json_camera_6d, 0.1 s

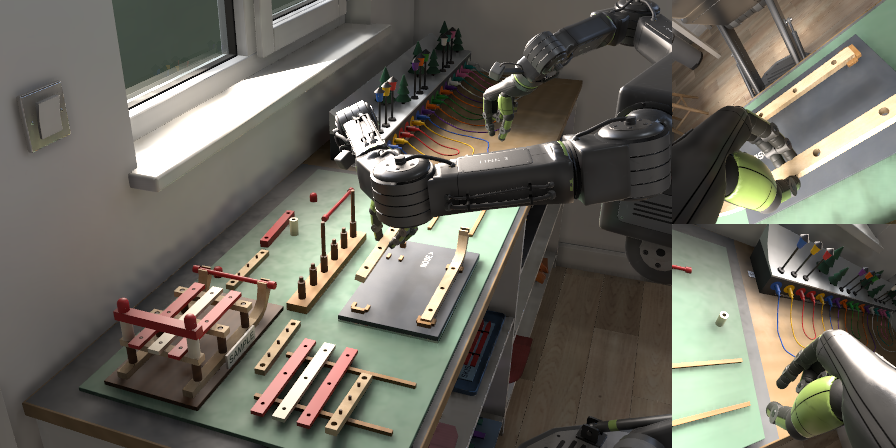R 348 -198 1629, 2 89 46, -47 -40 79, 7, tips 15 31 124, 15 62 125, 6 44 74, -10 40 66, -22 39 60. L 95 25 1405, -17 84 51, -92 -32 23, 13, tips 14 -34 124, 23 -61 125, 6 -61 125, -10 -43 56, -22 -42 51. Base. Camera 763, -2 -89 -46
{"right": {"position": [0.348, -0.198, 1.629], "rotation": [-0.885, 0.229, -0.406, -0.466, -0.400, 0.789], "gripper": 0.007, "thumb": [0.015, 0.031, 0.124], "index": [0.015, 0.062, 0.125], "middle": [0.006, 0.044, 0.074], "ring": [-0.010, 0.040, 0.066], "little": [-0.022, 0.039, 0.060]}, "left": {"position": [0.095, 0.025, 1.405], "rotation": [-0.355, 0.430, -0.830, -0.919, -0.325, 0.225], "gripper": 0.013, "thumb": [0.014, -0.034, 0.124], "index": [0.023, -0.061, 0.125], "middle": [0.006, -0.061, 0.125], "ring": [-0.010, -0.043, 0.056], "little": [-0.022, -0.042, 0.051]}, "base": [0.000, 0.000, 0.000]}

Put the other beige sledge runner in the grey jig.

{"right": {"position": [0.348, -0.198, 1.629], "rotation": [-0.885, 0.229, -0.406, -0.466, -0.399, 0.790], "gripper": 0.007, "thumb": [0.015, 0.031, 0.125], "index": [0.015, 0.063, 0.126], "middle": [0.006, 0.043, 0.075], "ring": [-0.010, 0.040, 0.066], "little": [-0.021, 0.039, 0.059]}, "left": {"position": [0.097, 0.054, 1.420], "rotation": [-0.380, 0.426, -0.821, -0.909, -0.335, 0.247], "gripper": 0.000, "thumb": [0.016, -0.053, 0.117], "index": [0.022, -0.051, 0.122], "middle": [0.006, -0.052, 0.121], "ring": [-0.010, -0.043, 0.056], "little": [-0.022, -0.042, 0.051]}, "base": [0.000, 0.000, 0.000]}
